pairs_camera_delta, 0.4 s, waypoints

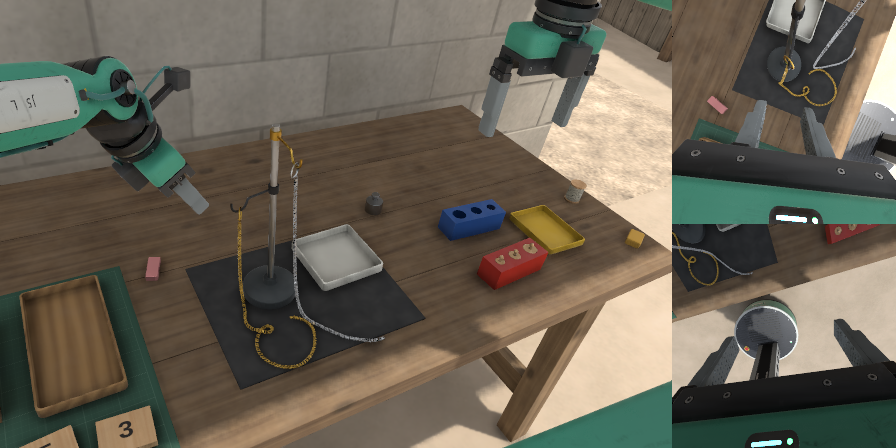R 245 -134 693, -10 78 62, 92 -17 36, 110. L -207 -41 759, 28 49 82, 66 53 -54, 41. Camera 742, 10 -78 -62

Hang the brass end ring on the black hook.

R: position x=+0 y=+0 z=+0 rotation rx=+0.1 ry=+0.0 rz=+0.0 | L: position x=-18 y=-7 z=-30 rotation rx=-0.1 ry=+0.0 rz=+0.0
